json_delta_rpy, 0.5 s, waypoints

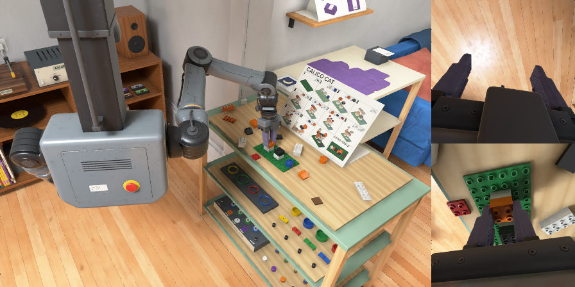R 307 -598 839, -17 -10 -98, 48 -88 0, 30. L 535 174 602, 0 0 -100, 0 -100 0, 94. Base. Camera -819 -205 1755, 77 -11 -62, -12 -99 2

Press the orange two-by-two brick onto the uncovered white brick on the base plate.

{"right": {"rotation": {"roll": 0.0, "pitch": 0.0, "yaw": 0.5}, "grip": 0.50}, "left": {"position": {"x": -1.1, "y": 1.9, "z": 0.3}, "rotation": {"roll": 0.1, "pitch": 0.0, "yaw": 0.0}}}
